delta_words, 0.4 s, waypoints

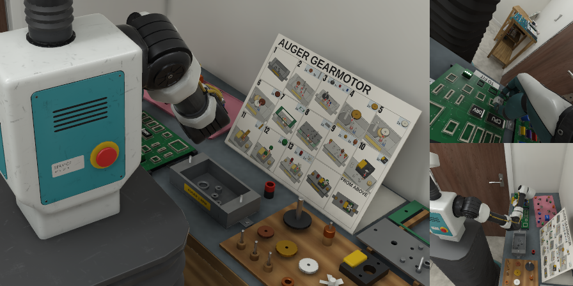R -153 979 1457, 0 100 0, -78 0 -62, 4, tips 15 32 125, 15 60 126, 7 44 68, -10 41 61, -21 41 55. Base. Camera 1039, 4 58 81, 100 -6 0

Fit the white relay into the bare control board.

R down 9 near 2 ccw 1 close 4t501505499i501496499m500500500r500500500l500500500
